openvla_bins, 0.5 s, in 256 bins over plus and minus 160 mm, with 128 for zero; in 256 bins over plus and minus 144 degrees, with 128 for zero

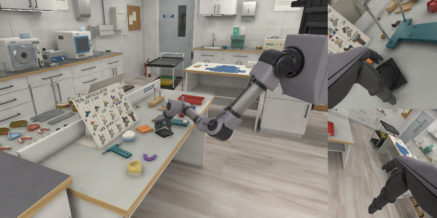R 1013 -386 1590, 0 93 37, -35 -35 87, 96, tips 15 -12 123, 26 105 124, 5 106 125, -16 106 122, -40 102 103. L 0 136 1360, 0 93 37, 65 28 -71, 96, tips 15 12 123, 26 -106 124, 5 -106 125, -11 -40 66, -27 -37 59. Base. Camera 650, 0 -93 -37

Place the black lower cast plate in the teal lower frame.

128 128 128 128 128 128 255 128 128 128 128 128 128 128 128 128 128 128 128 128 128 128 128 132 130 128 128 128 237 128 120 129 127 135 128 128 132 128 128 128 128 128 128 128 128 128 128
